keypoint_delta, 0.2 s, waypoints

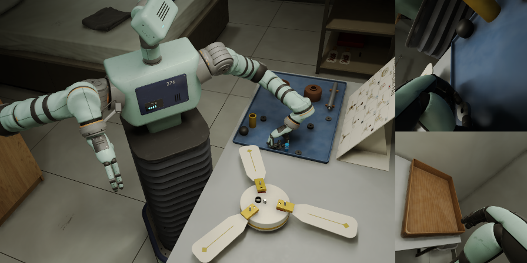R -283 707 637, 0 100 0, 37 0 -93, 81, tips 13 -10 103, 18 89 104, 3 90 105. L 229 1134 1102, 3 97 -23, 99 0 11, 12, tips 14 -21 91, 15 -55 91, 5 -36 62. Base. Camera 1938, -6 67 74, 100 10 0

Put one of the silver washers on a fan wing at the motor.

R500500500500500500500500500 L500500500495501499504501500t500499499i500502499m500500498 B500500500
